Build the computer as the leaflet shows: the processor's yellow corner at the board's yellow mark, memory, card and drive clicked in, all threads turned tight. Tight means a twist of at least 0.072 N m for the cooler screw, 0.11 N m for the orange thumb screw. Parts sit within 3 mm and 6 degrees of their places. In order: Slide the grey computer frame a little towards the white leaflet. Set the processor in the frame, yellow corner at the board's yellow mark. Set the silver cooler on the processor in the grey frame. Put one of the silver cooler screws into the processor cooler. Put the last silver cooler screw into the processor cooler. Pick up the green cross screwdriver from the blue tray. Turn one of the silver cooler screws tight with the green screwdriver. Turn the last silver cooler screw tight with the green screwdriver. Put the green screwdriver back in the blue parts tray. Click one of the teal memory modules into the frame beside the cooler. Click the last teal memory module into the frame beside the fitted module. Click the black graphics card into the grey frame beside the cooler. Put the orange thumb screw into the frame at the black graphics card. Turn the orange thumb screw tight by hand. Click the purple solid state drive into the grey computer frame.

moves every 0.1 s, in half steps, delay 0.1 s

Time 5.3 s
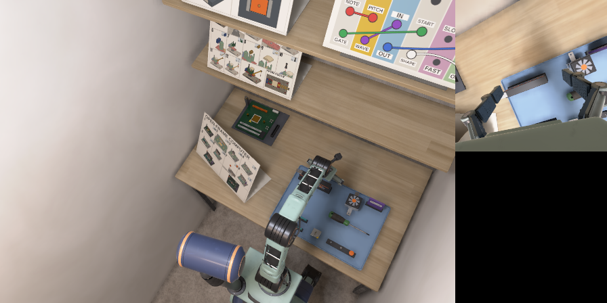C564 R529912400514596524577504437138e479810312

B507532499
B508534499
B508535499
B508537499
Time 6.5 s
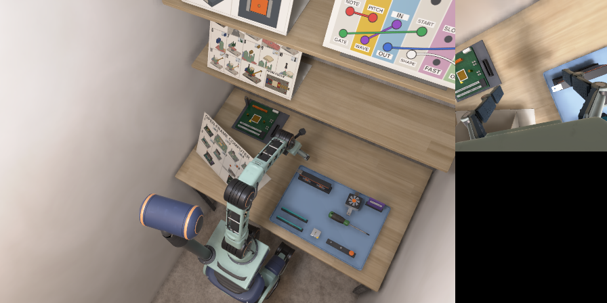C564 R494913434514596524577504436138e444810346

B508537499
B508536499
B508535499
B507533499
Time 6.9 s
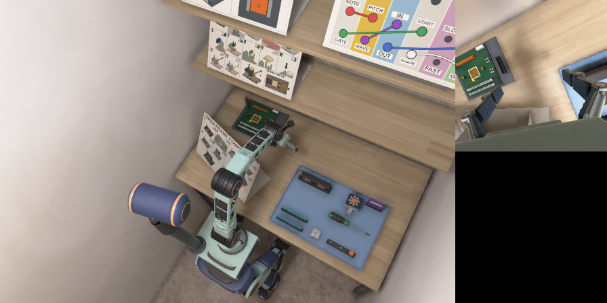C564 R483913445514596524577504436138e432810357

B507531499
B507529499
B506527499
B505524500
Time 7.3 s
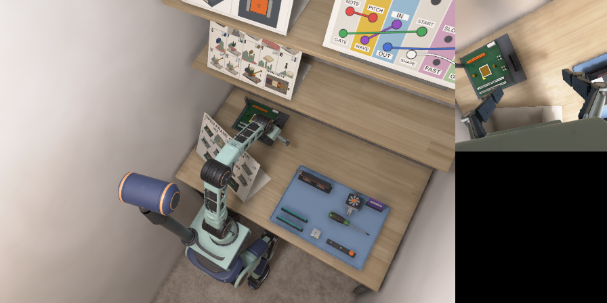C564 R473913455515596524576504436138e422810367

B505523500
B505520499
B504517499
B503514500
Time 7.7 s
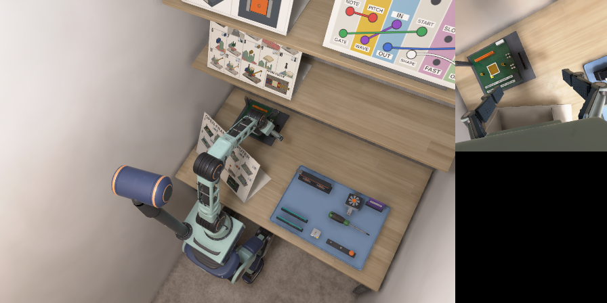C564 R466913461515596524576504436138e414810374

B503512500
B502509500
B501506500
hold
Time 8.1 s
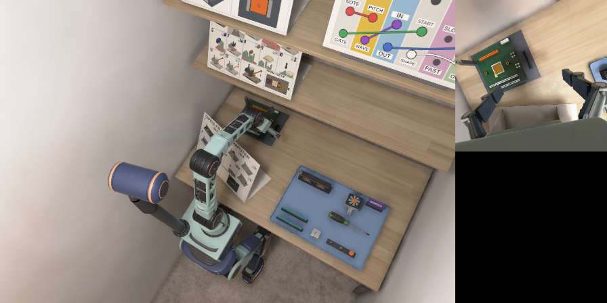C564 R463913465515596524576504436138e411810378

hold
hold
E495498
E475490
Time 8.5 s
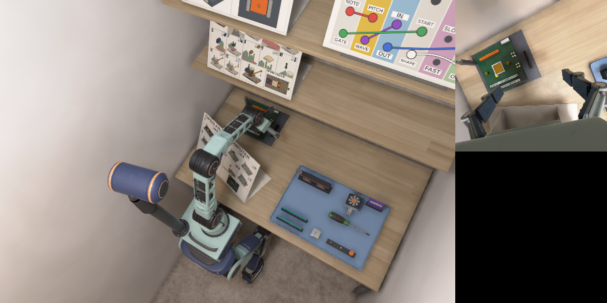C564 R463913465515596524576504436138e410810379

E444477
E410463
E384452
E371447
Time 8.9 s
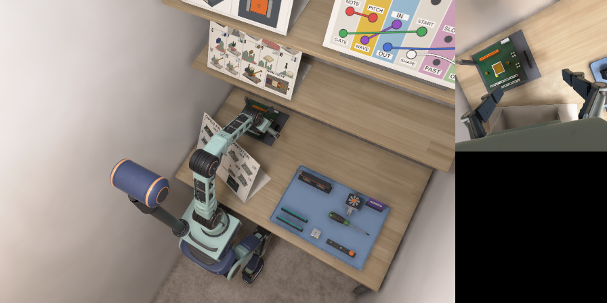C564 R463913465515596524576504436138e410810379

E374448
E392456
E424469
hold
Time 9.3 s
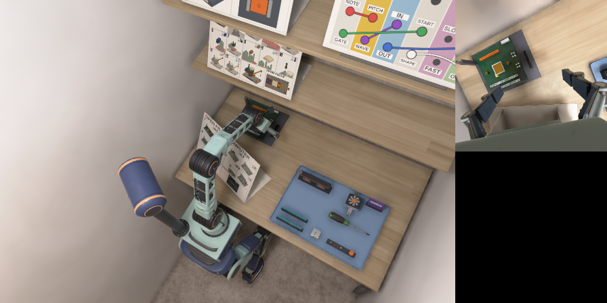C564 R463913465515596524576504436138e410810379

hold
hold
hold
hold
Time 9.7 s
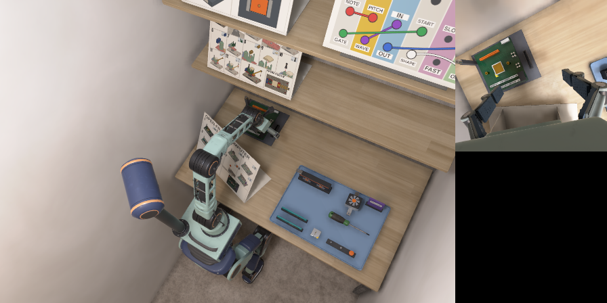C564 R463913465515596524576504436138e410810379

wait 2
R500514511
R502526524
R503532548503496497500
R503532572506494496466
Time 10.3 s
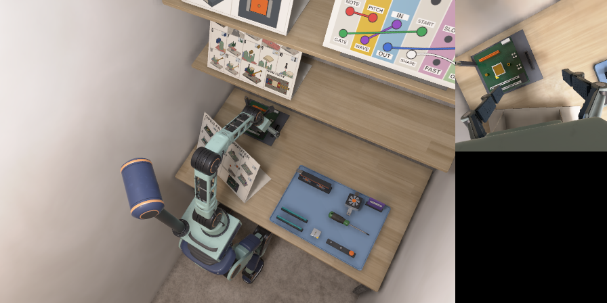C564 R463916468515596524577504436138e411811381

R504532591507494494500
R506532607507492494460
R504530613507490494460
R505530615507490494460
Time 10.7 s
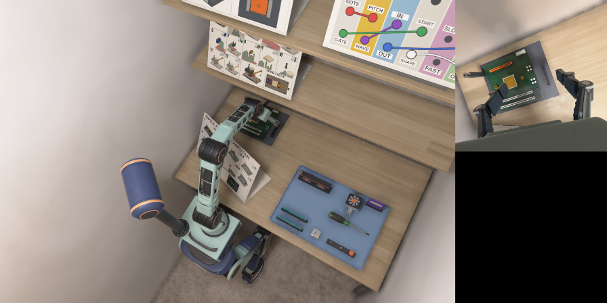C564 R464923489517594529580504441110e416819395

R505528611505490493460
R505530611503490493461
R504534598502492494500
R504536581502496494500
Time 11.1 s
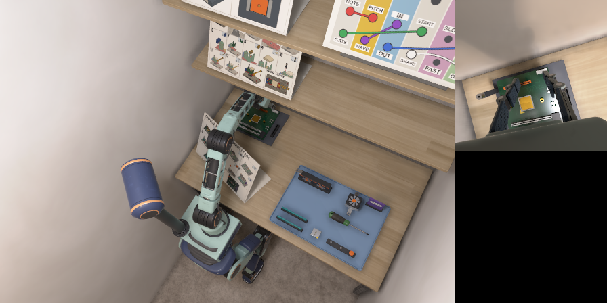C564 R465930513518593531584501447052e420833412

R502532550501498496500
R502528524
R503516508
hold
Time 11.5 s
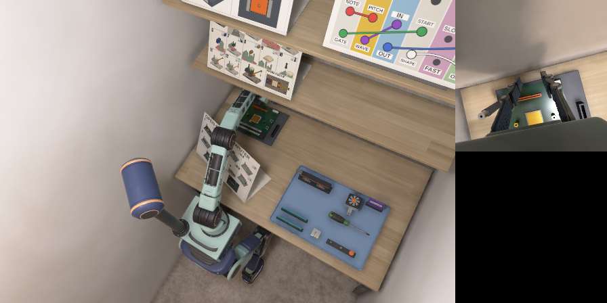C564 R465937522519593531585500448050e421845422

hold
hold
hold
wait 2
R502518505
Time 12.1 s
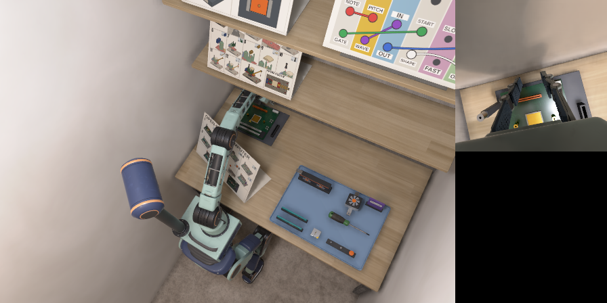C564 R465938522519593532585500448050e421845422

R507536509
R507546509
R501540503
R495526492
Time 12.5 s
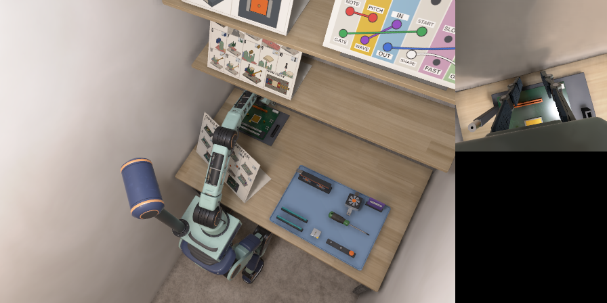C564 R466944524519593531585500448050e422850424

R491512484
R487502478
R483504472500500500500
R477504464
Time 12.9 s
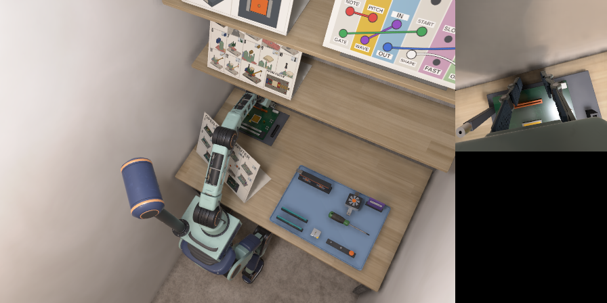C564 R465947523520592533585500448050e421848423

R473506458
R472508455
R470512454
R473514460
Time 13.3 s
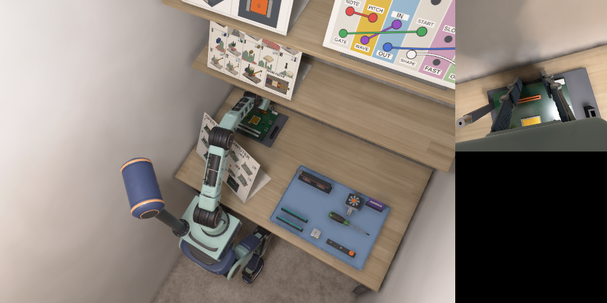C564 R463946518522591536585500448050e419841420

R470516454
R473518460
hold
hold
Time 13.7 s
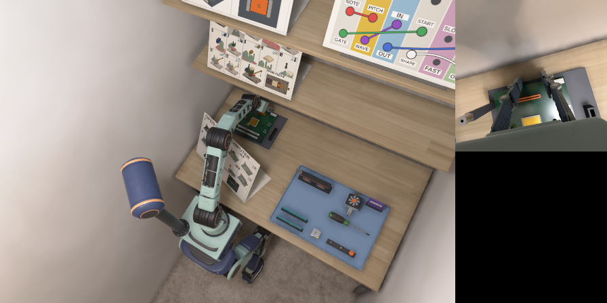C564 R461945515522590537585500448050e417838417

hold
hold
hold
hold
R479522471
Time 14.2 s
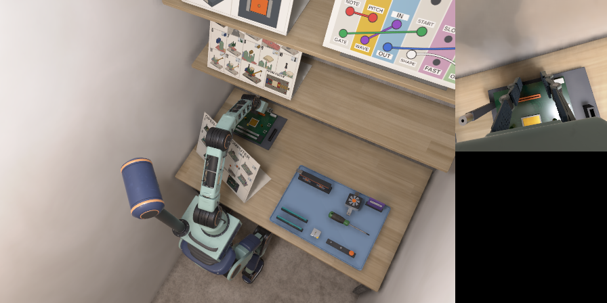C564 R461945514522591536585500448050e417838417

R474524462
R471526457
R470528454
R478528468
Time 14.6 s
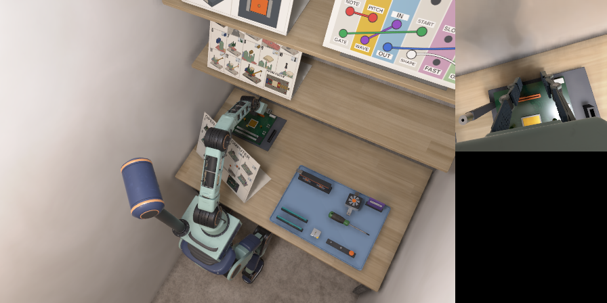C564 R459945512522590537585500448050e416835416

hold
hold
hold
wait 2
R493522491
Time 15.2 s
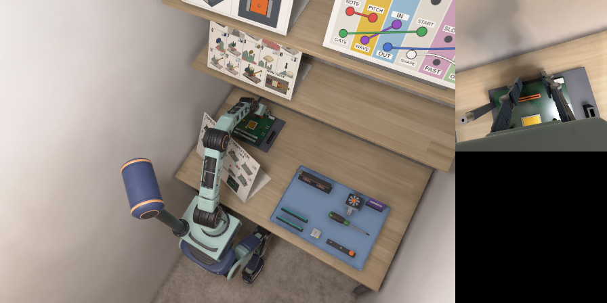C564 R458945511522590537585500448050e416835415

R502514505
R509498516
R511474521
R507456515
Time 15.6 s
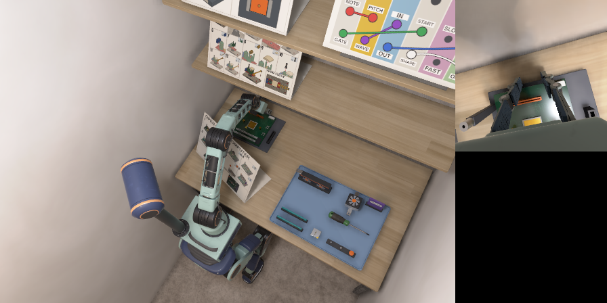C564 R459945513520592533585500448050e417838417

R502460505
R502476501
hold
hold
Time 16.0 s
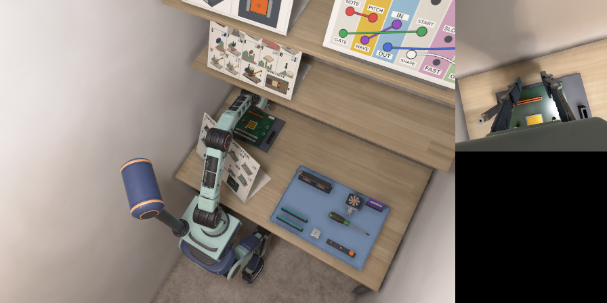C564 R460937514520593532585500448050e418837416

hold
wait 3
R502482494
R504464484
R514454458497500501500
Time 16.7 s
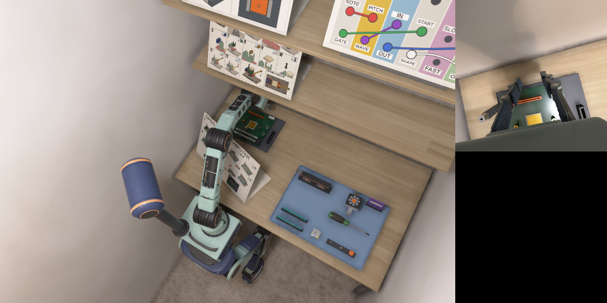C564 R461935514520592533585500448050e417836415

R524454430497500503500
R536458405
R540466393499500504500
R547476387497500501500
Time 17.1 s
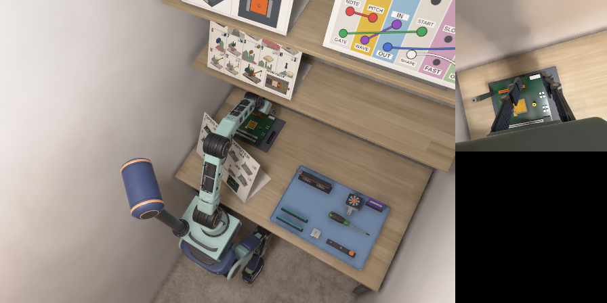C564 R467925497519593532585500448050e418825404

R552482385496500500500
R553484383494502498500
R551488387495502496500
R553492388493502495500
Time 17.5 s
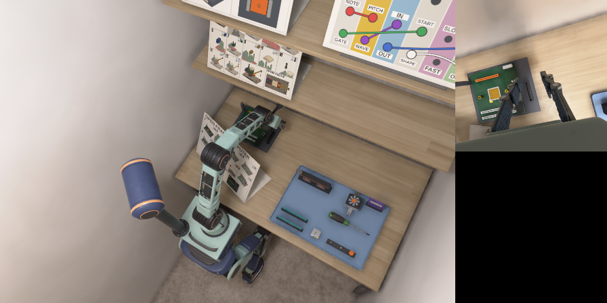C564 R478921472520593530585499447050e419816388

R554494386493502495503
R550496384491502495503
R547496383491502495500
R545498382491502495500
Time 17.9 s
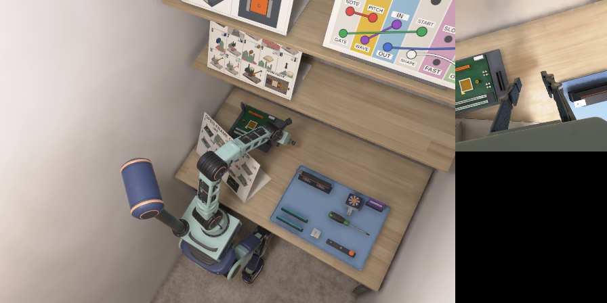C564 R489920446524594525584493447053e418811375

R541500381491502496500
R535502379491502496500
R532504377491502496500
R530506375490500498500
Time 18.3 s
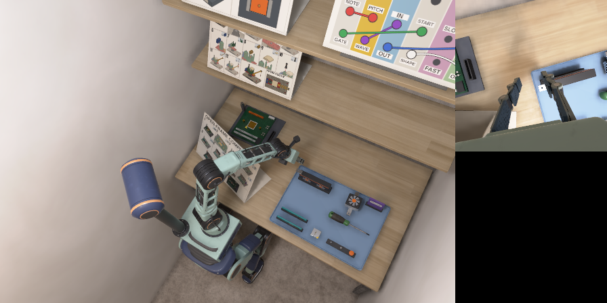C564 R498920419528594520583487446053e415808366

R526508380489500500500
R523510378488502504500
R522510376488502508500
R523512376489502513500
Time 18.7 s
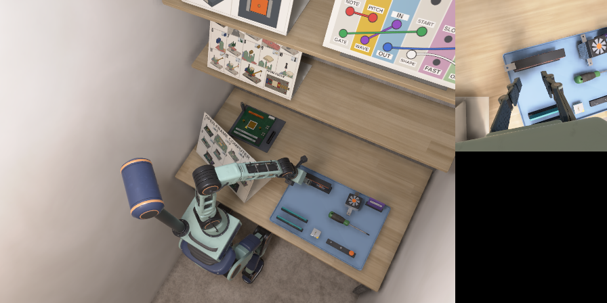C564 R503921392526596512583484447053e414807360

R522514374487502517500
R522518376488500519500
R523522378490500520500
R525528379492500521500
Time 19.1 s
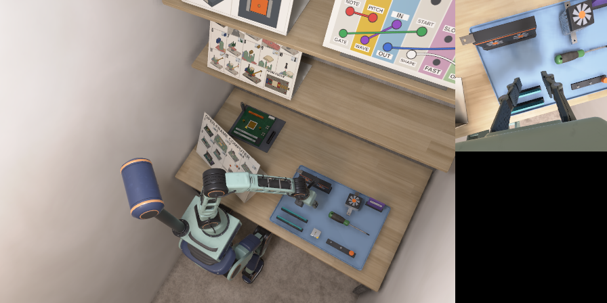C564 R508925365513599505585491448053e422809357

R525534383493500519500
R525542400495500513500
R522548421495500509500
R514546452
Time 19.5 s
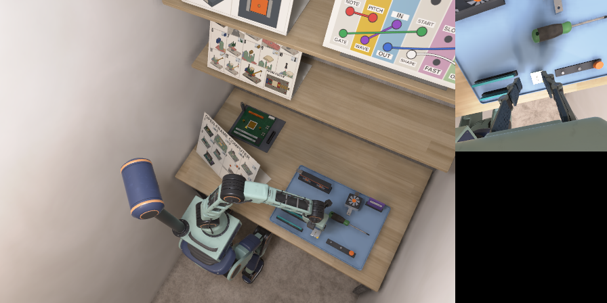C564 R514933341500600501586500448053e437815353

R509538478
R502522494
hold
hold
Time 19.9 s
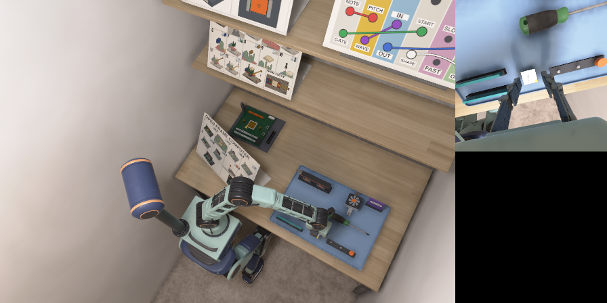C564 R515940336500600500586500448053e444820352

hold
hold
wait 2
R495508502
R490516503500502500497
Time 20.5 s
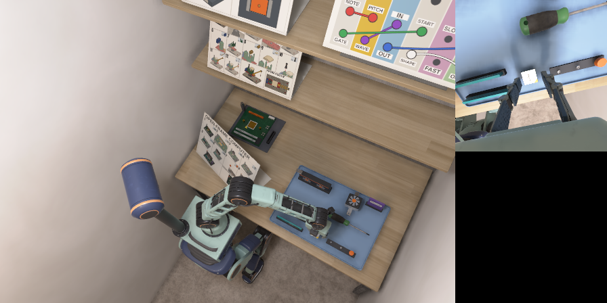C564 R515940337500600500586500448053e444819352

R492520503
R497522501
R500514500
hold
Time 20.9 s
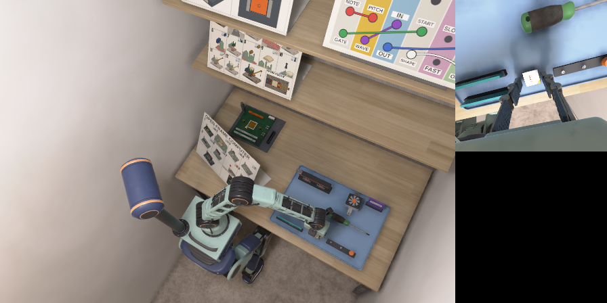C564 R514944337500600500585500448050e445820352

hold
R500500500500500500485
hold
hold
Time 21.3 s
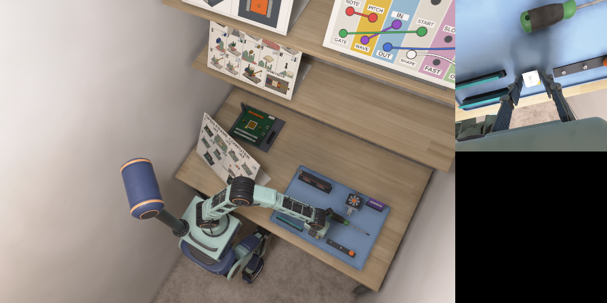C564 R514944337500600500585500448046e445820352

hold
hold
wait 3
R499482502
R496462509500502500500
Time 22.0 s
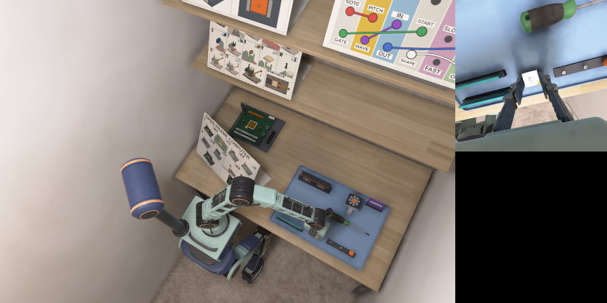C564 R514944337500600500585500448038e445820352

R487448534501506498500
R477446562502512494500
R472452590502516490500
R474458608503520486500
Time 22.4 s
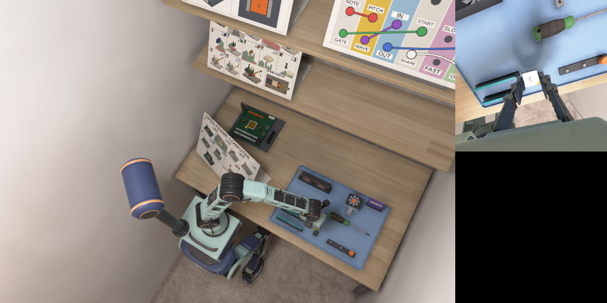C564 R510933347504600500581497442038e436815354

R479468616506524485500
R484472620511526483500
R490478622515528482500
R491480625519530484500
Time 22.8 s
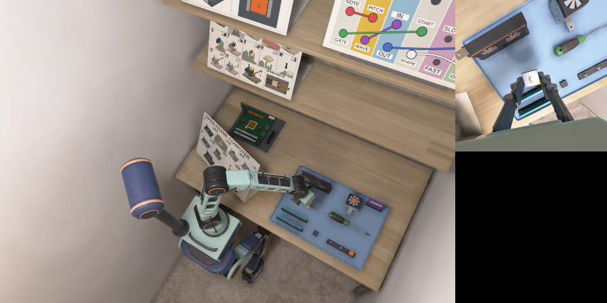C564 R506926373517598504569491428038e422809360

R492484623522530487500
R493484626523532490500
R488486626523534496500
R483488624523534502500
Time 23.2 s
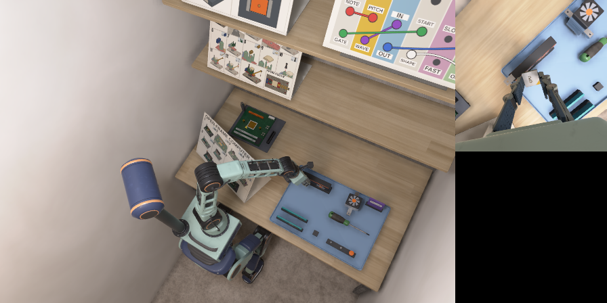C564 R504922400528595513549497413038e416808363

R475490623521534508500
R467492620520534510500
R457492614519534512500
R447494612519534512500
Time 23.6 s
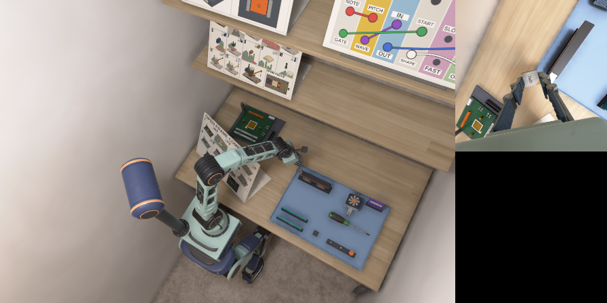C564 R498920427527594519524513404038e416809370

R435498604518532513500
R423500597515532516500
R413502589509532521500
R409504583502532522500
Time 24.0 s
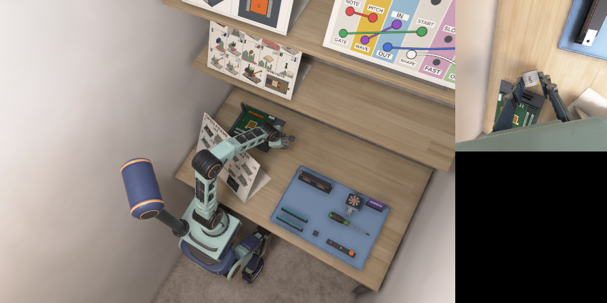C564 R482920450522595524497525403038e413810377

R406508580495530524500
R402512578491530524500
R406516578487528523500
R409520581486528520500
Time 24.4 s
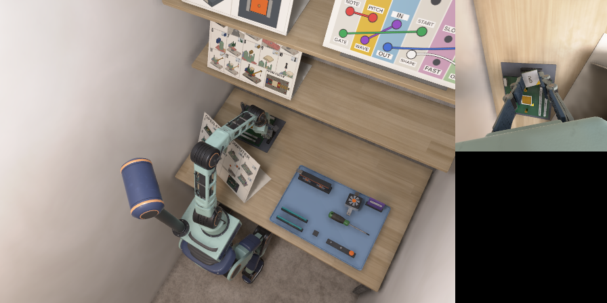C564 R461922467510598515470518406038e410814388

R416530586484526515500
R424538587485522511500
R443550577489518507500
R461558562494514504500
